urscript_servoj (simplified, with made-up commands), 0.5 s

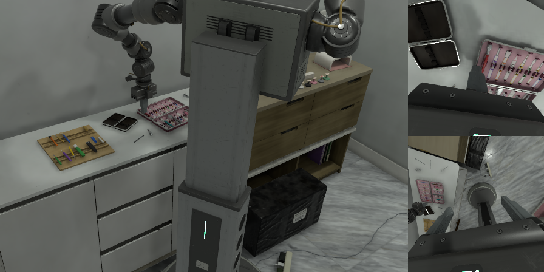R joints 140 -10 -132 102 -31 39 -156, 459 16 1272, 0 0 -100, 0 -100 0, 110. L joints 35 65 -79 82 -46 -15 -13, 343 537 813, 0 0 -100, 93 -37 0, 0. Torso joints 924. Base. Camera -1187 -377 1828, 78 31 -54, 41 -91 6
right: servoj([2.4375, -0.1666, -2.2968, 1.7833, -0.5378, 0.6749, -2.7230])
right: rq_move(0)
left: servoj([0.6045, 1.1412, -1.3806, 1.4348, -0.8091, -0.2561, -0.2278])
left: rq_move(255)
set_torso([0.924])
set_base([0.000, 0.000, 0.0000])

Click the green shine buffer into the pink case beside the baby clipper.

right: servoj([2.4374, -0.1654, -2.2971, 1.7854, -0.5375, 0.6728, -2.7229])
left: servoj([0.3737, 1.3841, -1.4310, 1.7264, -0.5406, -0.3106, -0.2672])
left: rq_move(206)
set_base([0.000, 0.000, -0.0004])
